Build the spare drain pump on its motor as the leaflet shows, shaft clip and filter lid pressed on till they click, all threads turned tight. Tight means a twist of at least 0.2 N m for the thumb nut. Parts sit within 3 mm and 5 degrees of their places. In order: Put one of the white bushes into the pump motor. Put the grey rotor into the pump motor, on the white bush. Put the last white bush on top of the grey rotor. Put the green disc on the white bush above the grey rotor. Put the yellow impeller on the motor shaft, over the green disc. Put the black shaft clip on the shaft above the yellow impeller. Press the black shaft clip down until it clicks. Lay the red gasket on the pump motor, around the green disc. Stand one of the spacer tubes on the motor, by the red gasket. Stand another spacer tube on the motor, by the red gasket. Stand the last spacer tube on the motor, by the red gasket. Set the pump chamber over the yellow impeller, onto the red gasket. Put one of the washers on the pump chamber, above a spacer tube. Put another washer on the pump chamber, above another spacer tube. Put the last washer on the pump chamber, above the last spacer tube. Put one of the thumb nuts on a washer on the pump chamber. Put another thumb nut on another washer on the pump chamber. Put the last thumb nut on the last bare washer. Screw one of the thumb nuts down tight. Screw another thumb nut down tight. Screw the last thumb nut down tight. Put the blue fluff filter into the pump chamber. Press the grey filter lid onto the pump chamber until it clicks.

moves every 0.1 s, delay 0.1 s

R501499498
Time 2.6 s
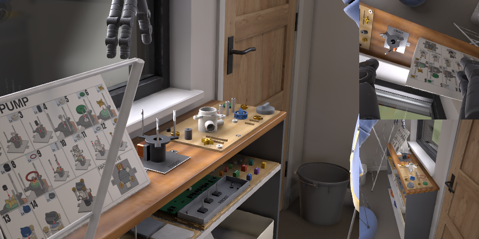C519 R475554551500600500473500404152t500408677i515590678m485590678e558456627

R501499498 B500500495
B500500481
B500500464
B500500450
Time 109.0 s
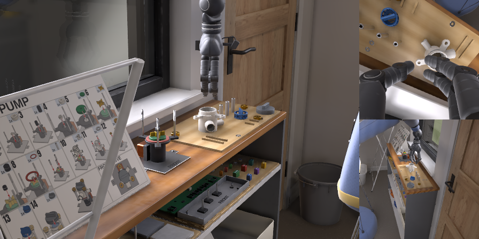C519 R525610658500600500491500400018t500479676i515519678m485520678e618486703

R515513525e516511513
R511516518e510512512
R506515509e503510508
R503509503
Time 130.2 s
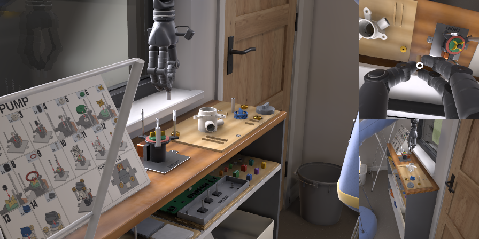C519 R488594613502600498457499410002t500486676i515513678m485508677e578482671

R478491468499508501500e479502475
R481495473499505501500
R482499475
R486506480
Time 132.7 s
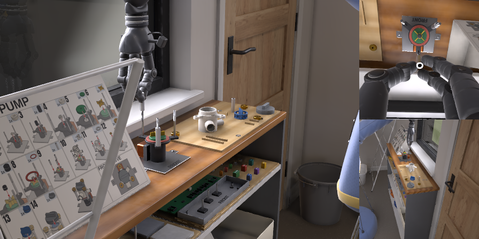C519 R474595592501600496448497415002t500486676i515513678m485508677e563485654

R501514499e495507501
R500519499
R500522499
R500523499
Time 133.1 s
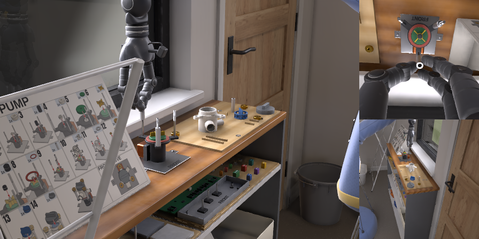C519 R474603592501600496448497415002t500486676i515513678m485508677e562488655

R500520499
R501515498
R501510498
R501507498
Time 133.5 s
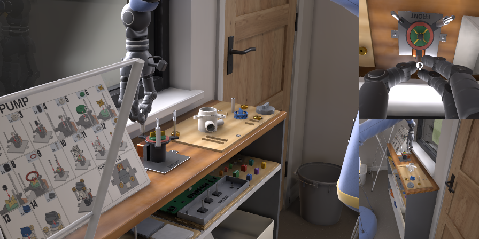C519 R474611592501600496448497415002t500486676i515513678m485508677e559493656

hold
R500501499
R500499499
hold
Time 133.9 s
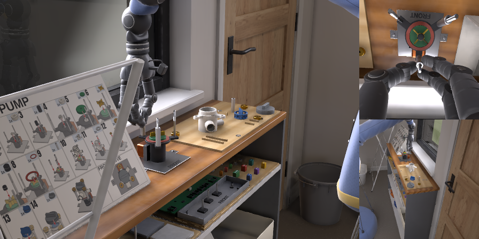C519 R474613592501600496448497415002t500486676i515513678m485508677e558495657

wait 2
Rt500502500i500496499
Rt500501500i500499500
Rt500499500i500501500m500501500
Rt500498500i500502500m500503500
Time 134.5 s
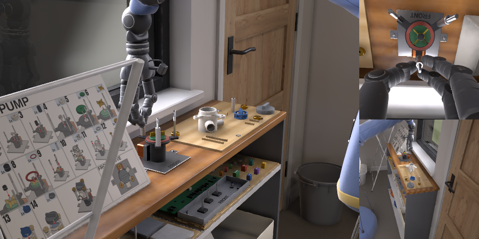C519 R474612592501600496448497415003t500485676i515514678m485508677e558495657

Rt500496499i500503499m500504500
Rt500496500i500504500m500504500
Rt500498500i500503500m500507501
hold
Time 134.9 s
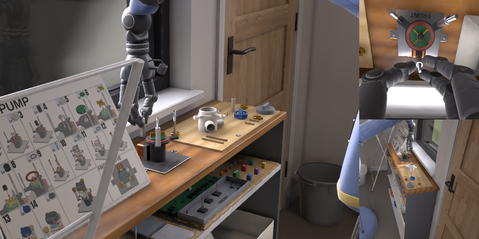C519 R474612592501600496448497415010t500482676i515517678m485511677e558495657

Rt500499500m500505500
R500496498m500503500
R500492498
R501488499e502493496
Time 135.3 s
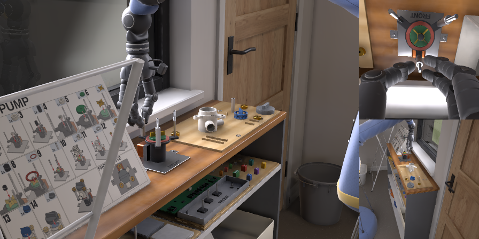C519 R474612592501600496448497415015t500481676i515518678m485517678e558495657

R501485499
R500479498
R500475499
R500477499
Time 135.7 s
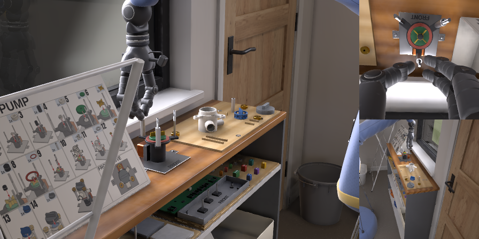C519 R474606592501600496448497415015t500480676i515518678m485518678e560490656

R500483499
R500491498
hold
hold
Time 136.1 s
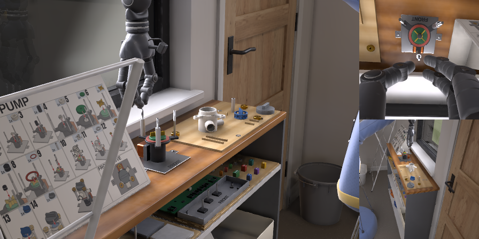C519 R474599592501600496448497415015t500480676i515518678m485518678e562487655

hold
R504493504t500499500i500501500m500502500
R509489511501500500500
R517492522501502500500i500501500e517493517
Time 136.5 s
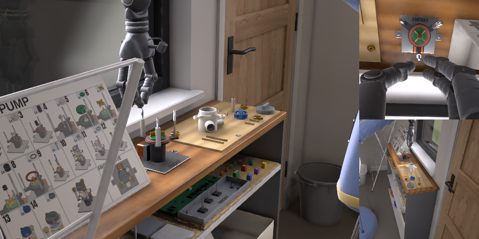C519 R474598592501600496448497415016t500480676i515518678m485518678e563486655

R525499532501503500500e523496529
R532505541500506500500e528502539
R535509547500508500500e531506543
R537512549501508499500e533508544
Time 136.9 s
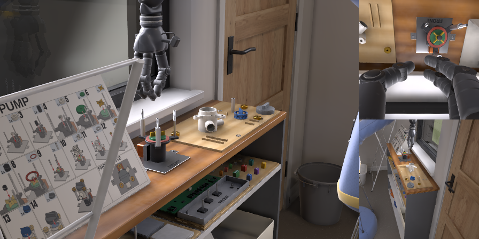C519 R484597606500600497444498417018t500480676i515519678m485520678e573484667

R537511548501506499500e534507541
R536511548501506499500e536508539
R537511549501506499500e537509537
R537511548501506499500e539509535
